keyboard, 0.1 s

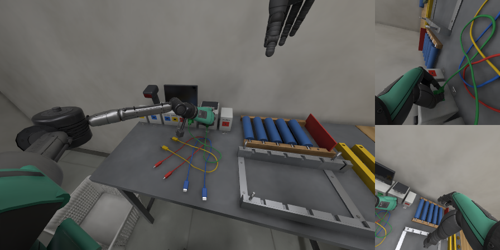R 192 54 348, 0 100 0, 44 0 90, 96, tips 15 -12 123, 21 106 124, 4 106 125, -13 107 122, -28 104 102. L 71 405 501, 15 79 59, -97 1 23, 3, tips 17 -34 124, 16 -59 126, 7 -45 63, -10 -43 56, -22 -42 51. Base. Head 26 30. Camera 1264, -5 63 78, 100 8 0

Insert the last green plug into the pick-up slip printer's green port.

L> w2 x3
